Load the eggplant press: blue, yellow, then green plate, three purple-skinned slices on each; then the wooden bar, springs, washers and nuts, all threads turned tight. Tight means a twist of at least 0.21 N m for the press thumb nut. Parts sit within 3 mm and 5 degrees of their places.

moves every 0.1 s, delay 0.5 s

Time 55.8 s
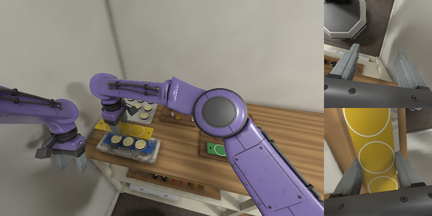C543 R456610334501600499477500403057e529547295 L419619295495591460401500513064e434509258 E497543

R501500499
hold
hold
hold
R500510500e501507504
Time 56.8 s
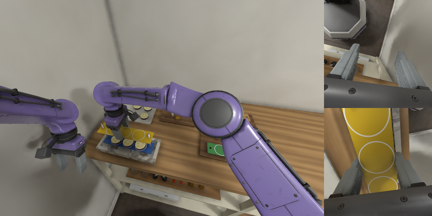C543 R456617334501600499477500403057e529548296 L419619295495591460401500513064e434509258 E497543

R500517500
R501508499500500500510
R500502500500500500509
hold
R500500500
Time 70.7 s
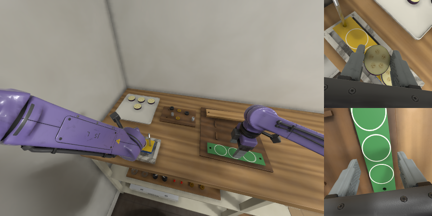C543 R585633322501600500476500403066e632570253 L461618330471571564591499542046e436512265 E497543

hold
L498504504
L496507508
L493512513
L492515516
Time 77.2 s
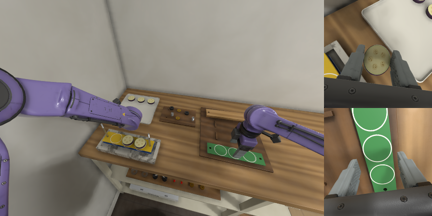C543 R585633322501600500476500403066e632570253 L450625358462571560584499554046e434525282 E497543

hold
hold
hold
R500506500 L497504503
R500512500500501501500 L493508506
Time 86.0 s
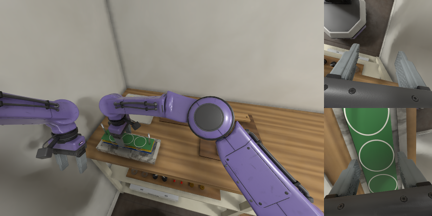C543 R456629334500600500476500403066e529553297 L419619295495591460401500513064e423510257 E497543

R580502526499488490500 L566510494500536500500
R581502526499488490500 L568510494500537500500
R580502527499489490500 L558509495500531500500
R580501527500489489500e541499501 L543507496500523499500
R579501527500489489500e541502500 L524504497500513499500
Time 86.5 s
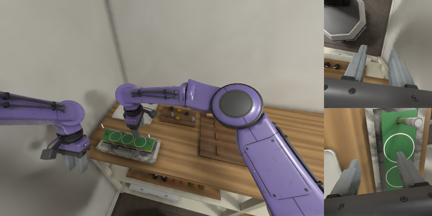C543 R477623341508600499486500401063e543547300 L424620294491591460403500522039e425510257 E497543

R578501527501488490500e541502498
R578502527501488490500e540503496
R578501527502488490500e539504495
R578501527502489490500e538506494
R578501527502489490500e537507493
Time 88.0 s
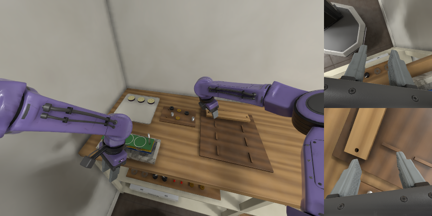C543 R574624374544588517536500407063e592551297 L451624292473591470426500567039e439510261 E497543

R545515517504493495500
R524518510
R508514505
hold
hold
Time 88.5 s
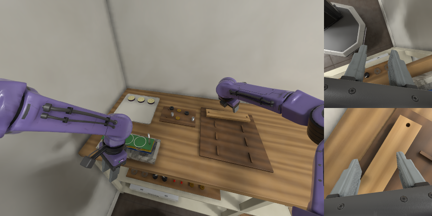C543 R605625386551581529550499414063e602557293 L451624292473591470426500567039e439510260 E497543

R499500500
hold
hold
hold
hold
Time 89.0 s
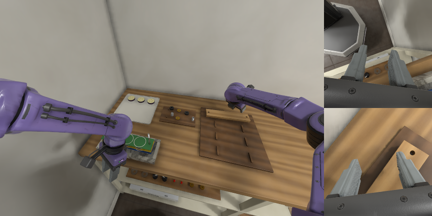C543 R617631390552578535555500417063e604561293 L451624292473591470426500567039e439510260 E497543

R499499500
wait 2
B500500503
B500500512
B500500525
R498500500 B500500539
R497499501 L498500500 B500500550
R496499501 B500500561
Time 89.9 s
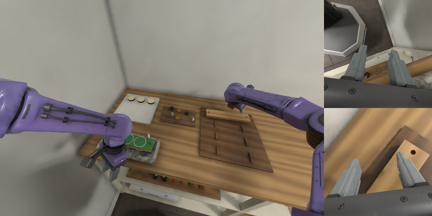C543 R617631390552578535555500417063e604561293 L451624292473591470426500567039e439510261 E497543

B500500569
L499500499 B500500576
R499500500 B500500580
B500500582
R499500500500499500500 B500500582
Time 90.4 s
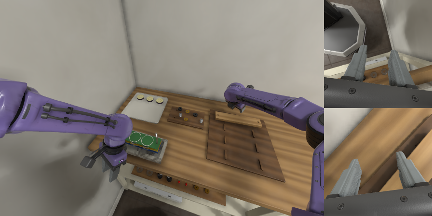C543 R616631390552578535555500417063e604561293 L451624292473591470426500567039e439510261 E497543

B500500579
B500500574
B500500566
B500500557
B500500546
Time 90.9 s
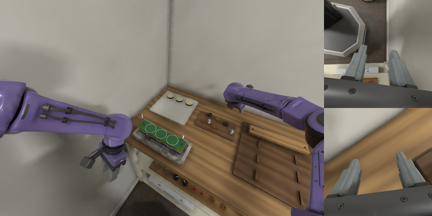C543 R616631390552578535555500417063e604561293 L451624292473591470426500567039e439510260 E497543

R502500499 B500500534
L501500500 B500500521
R503500499500501500500
R503500499 L502500501
R502500499
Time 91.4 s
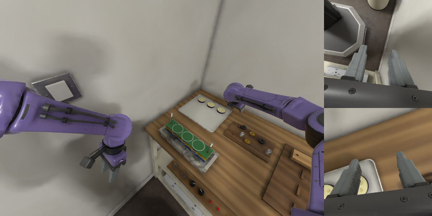C543 R616631390552578535556500417063e604561293 L451624292473591470426500567039e439510260 E497543

hold
hold
hold
R500507499
R500516499
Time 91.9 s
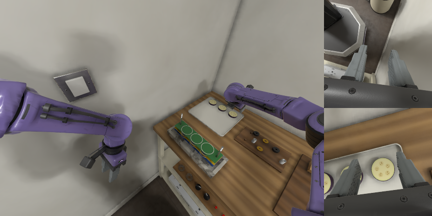C543 R616631390552578535555500417063e604561293 L451624292473591470426500567039e439510261 E497543

R499526499500499500500
R499531499
R499529499
R500522499
hold
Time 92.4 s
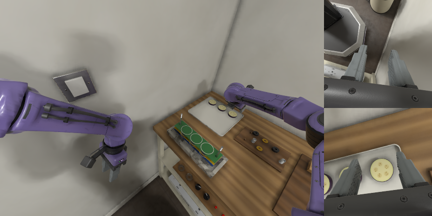C543 R617631390552578535555500417063e604561293 L451624292473591470426500567039e439510261 E497543

R500505500500500500481
hold
hold
hold
R500499500
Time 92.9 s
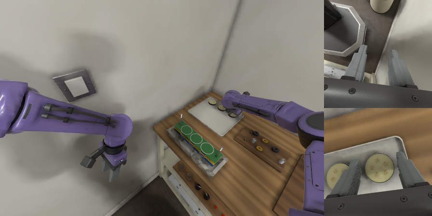C543 R616642390552578535556500417063e603565295 L451624292473591470426500567039e439510261 E497543

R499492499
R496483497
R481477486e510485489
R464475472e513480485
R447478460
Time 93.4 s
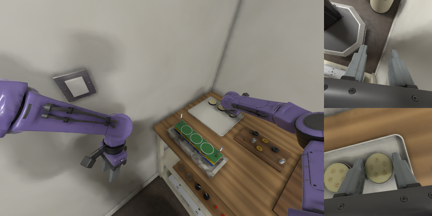C543 R616643390552578535556500417048e602566295 L451624292473591470426500567039e439510261 E497543

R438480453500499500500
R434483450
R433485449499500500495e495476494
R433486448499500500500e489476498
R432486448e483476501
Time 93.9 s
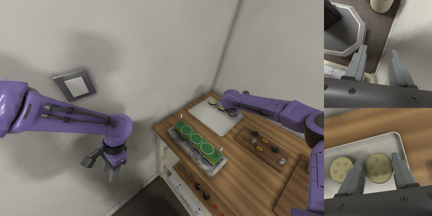C543 R612637386552578535556500417048e605562292 L451624292473591470426500567039e439510261 E497543

R432485448e476473504
R432485449e469472506
R433485449e463470507
R433485449e458470506
R435486450499500500500e454471505
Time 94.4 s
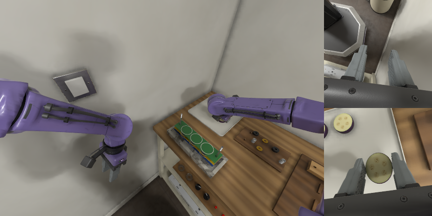C543 R585630367552578536557500418047e605551288 L451624292473591470426500567039e439510261 E497543

R439487452e453474503
R451490461e460479501
R464493472e470486500
R480496484
hold
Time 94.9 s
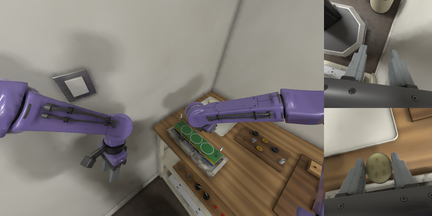C543 R558624346552578536557500418046e593540290 L451624292473591470426500567039e439510261 E497543

hold
hold
R499500500
hold
R501502501
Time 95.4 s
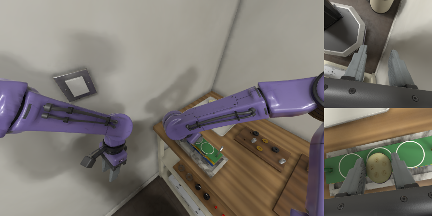C543 R539620332552578536557500418046e578531291 L451624292473591470426500567039e439510261 E497543

R506505504500499500500
R511509507
R515513510
R514515509501500500500
R510514507
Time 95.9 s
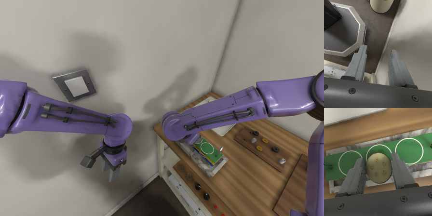C543 R538619331552578536557500418046e578531291 L451624292473591470426500567039e439510261 E497543

R504510503
hold
R500502500500500500518
hold
hold
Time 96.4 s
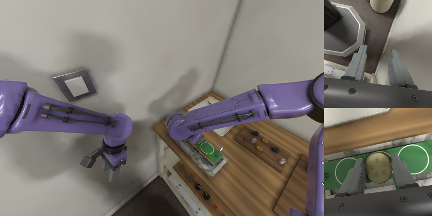C543 R543624334551578536558500418046e580534292 L451624292473591470426500567039e439510261 E497543

hold
R500495500
R500487500
R507482508500499500500e513497493
R519482522500498500500e525504493
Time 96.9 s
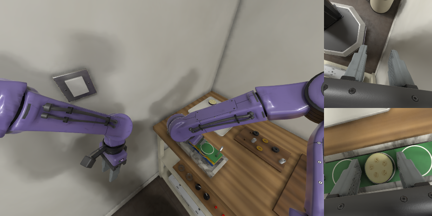C543 R543626335551578537558500418064e580535293 L451624292473591470426500567039e439510261 E497543

R534490539500496500500e536515496
R545501552500495500500e539524498
R551511559500494500500e538530500
R553515562500494500500e533533501
R554516562500494499500e528533501
R554516562501494499500
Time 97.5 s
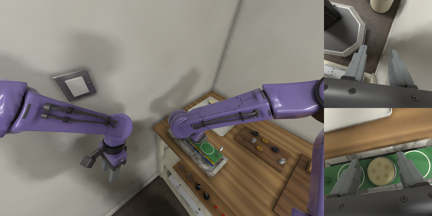C543 R545621337551578537558500419064e584534291 L451624292473591470426500567039e439510261 E497543

R554516562501493499500
R554516563501493500500
R553516563501493500500e505528508
R553516563501493500500e499529511
R552515561501494500500e494530513
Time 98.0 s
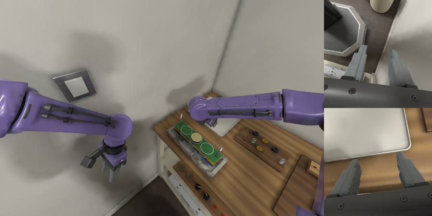C543 R565624360548578540564500423064e598546291 L451624292473591470426500567039e439510261 E497543

R550515559501494500500e487531516
R543512551501494500500
R532509539
R520505525
R509502513
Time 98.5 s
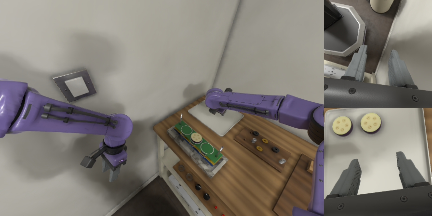C543 R587631385545578544571499429064e602557294 L451624292473591470426500567039e439510261 E497543

R502501505501499500500
hold
hold
R500500500
R500501500
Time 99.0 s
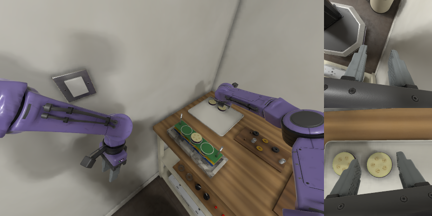C543 R604636404542578547575499434064e596568299 L451624292473591470426500567039e439510260 E497543

R500508499
R499516499
R499520499
R499519500
R500512500
R500507499501500500481
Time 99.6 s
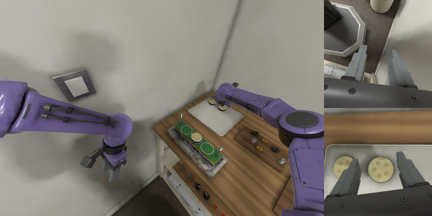C543 R604636406541578548576500435064e595569300 L451624292473591470426500567039e439510261 E497543

hold
hold
hold
R500499500
R500492500
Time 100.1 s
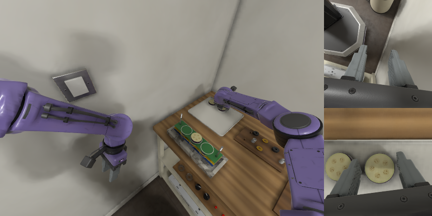C543 R604643405541578547576500435064e594572301 L451624292473591470426500567039e439510261 E497543

R498484497
R489477483500505500497e512482491
R477474466500510500500
R466475449500515500500
R460476440500518500500
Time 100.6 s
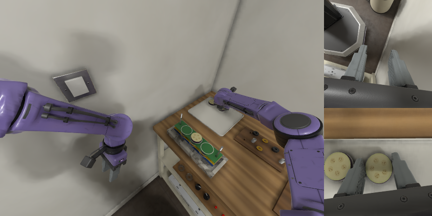C543 R604643405541577548576500435048e594571301 L451624292473591470426500567039e439510261 E497543

R457479435499519500500e505468488
R456481433499520500500e499470491
R455482432499520500500e493470493
R455481432499520500500e486468495
R455481431499521500500e480467496
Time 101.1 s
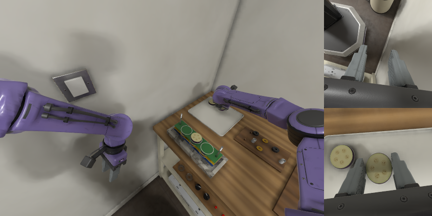C543 R598635397545577545570501429046e599564297 L451624292473591470426500567039e439510261 E497543

R455481431499521500500e475465496
R455481431499521500500e470464496
R455481431499520499500e465462494
R454481431499520500500e462463492
R454482431499520500500e459464490
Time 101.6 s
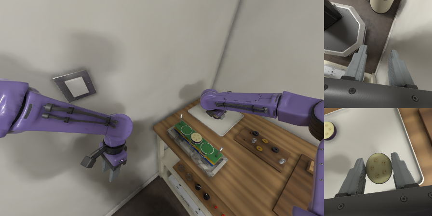C543 R580627370555578532549501413046e599551293 L451624292473591470426500567039e439510261 E497543

R456486434499520500500e459469490
R461492440499518500500
R472504458499513500500
R484513476499508500500
R494514491
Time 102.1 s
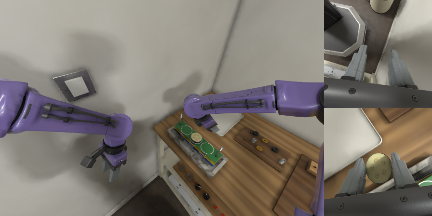C543 R562619342561578515523501403046e587536291 L451624292473591470426500567039e439510261 E497543

hold
hold
hold
R499500499
hold
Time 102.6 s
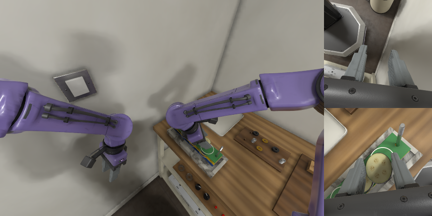C543 R548617321563577502501501400046e574527288 L451624292473591470426500567039e439510261 E497543

hold
hold
R501500500
hold
hold
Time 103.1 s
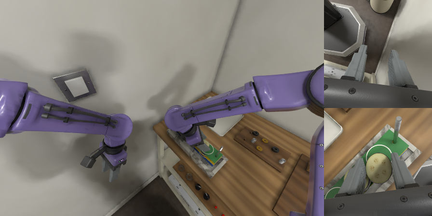C543 R547620321563578500500500400046e573527289 L451624292473591470426500567039e439510261 E497543

R505503500
R510507500
R516512500
R519514499499500500500e516509503
R516514500
R510511500
R504507500
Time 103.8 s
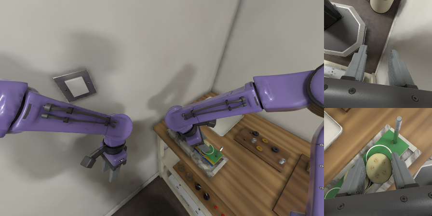C543 R548620321563578500500500400046e573528289 L451624292473591470426500567039e439510261 E497543

R500503500500500500518
hold
hold
hold
R501499500
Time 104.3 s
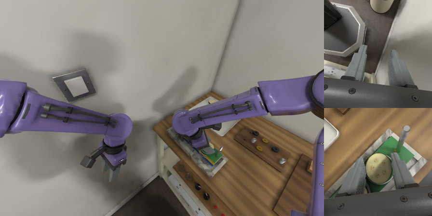C543 R554625320563578500500499400046e577530290 L451624292473591470426500567039e439510260 E497543

R500492500
R500482500
R501464502500499500500
R503450507500497500500e511480477
R511452526501489499500e519489483
R519467547501481499500e527506495
R526490565501474498500e532524508
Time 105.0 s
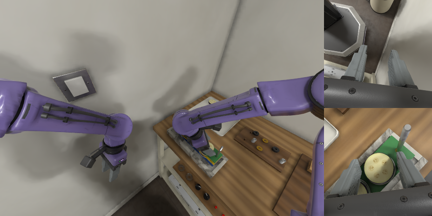C543 R554625320563578500500499400064e578530290 L451624292473591470426500567039e439510260 E497543

R530509574500470497500e534537516
R530519577501469497500e535544517
R530523577501468497500e534547515
R529524576502468498500e532547511
R529524576502468498500e529545508
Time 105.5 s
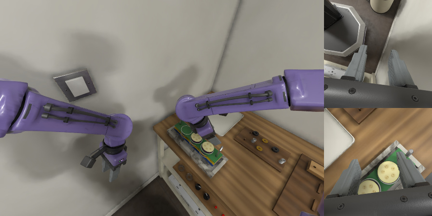C543 R557610327563578506510500400064e584526284 L451624292473591470426500567039e439510261 E497543

R529525576503468498500e525542505
R529525576503468498500e519537504
R528525575503467498500e514535504
R527524575503467498500e508533506
R527524575504467499500e503533508
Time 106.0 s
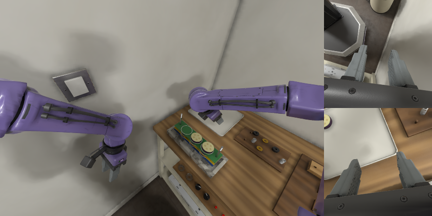C543 R568615357557576532550499413064e597542290 L451624292473591470426500567039e439510261 E497543

R526524574504467499500e495532512
R525524571504468500500e488536516
R523522566503471499500e478539520
R518517552503477500500
R513511537503484500500
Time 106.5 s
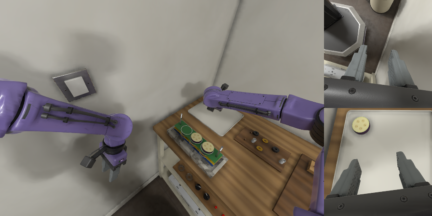C543 R580625388539574555582499443064e603557292 L451624292473591470426500567039e439510261 E497543

R507506520503490500500
hold
R501501503
hold
hold
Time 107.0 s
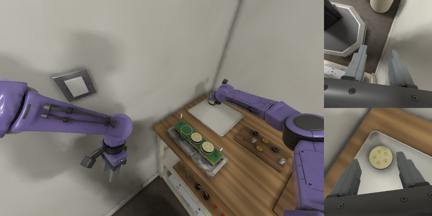C543 R590634416513573567598500481064e597572299 L451624292473591470426500567039e439510260 E497543

hold
R499508499
R498516498
R498521498
R499520499
